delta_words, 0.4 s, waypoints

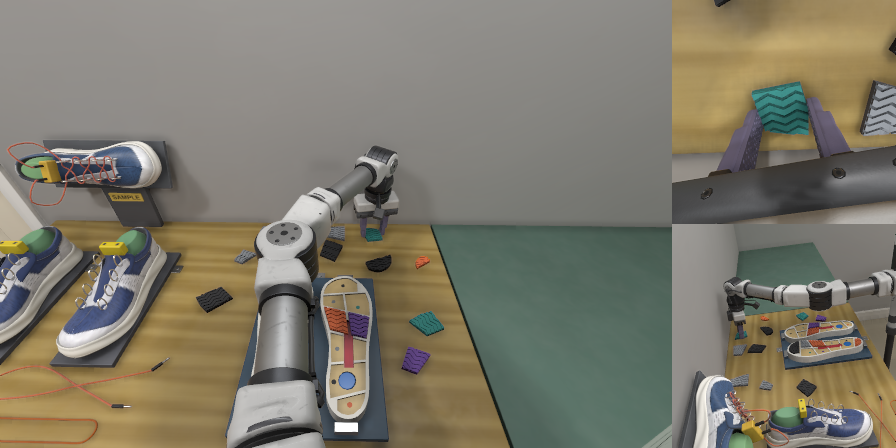R 105 550 662, -1 100 5, -99 0 -17, 45. Base. Camera 1367, 0 62 78, 100 0 0

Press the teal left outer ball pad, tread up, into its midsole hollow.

R left 7 up 49 near 33 ccw 22 close 9 B500500500
